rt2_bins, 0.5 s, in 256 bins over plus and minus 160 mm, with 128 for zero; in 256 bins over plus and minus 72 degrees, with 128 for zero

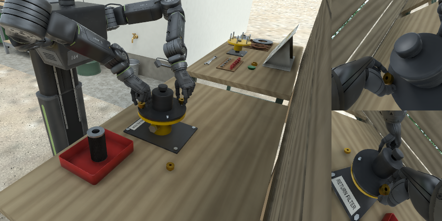R 449 -53 139, -1 -1 -100, 95 32 -1, 17, tips 14 19 104, 13 61 105, 6 37 54, -8 33 49, -18 33 44. L 562 63 137, -2 1 -100, -87 49 2, 18, tips 13 -19 104, 14 -62 105, 5 -36 57, -8 -34 50, -18 -33 45. Base. Camera 906 -682 572, -42 75 -51, 86 51 4

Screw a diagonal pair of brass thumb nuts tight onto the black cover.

0 129 127 128 128 128 202 212 128 131 128 128 128 127 128 128 132 127 130 132 128 127 131 128 127 128 128 127 203 217 127 124 128 127 130 127 128 128 132 128 128 131 128 128 131 128 128 128
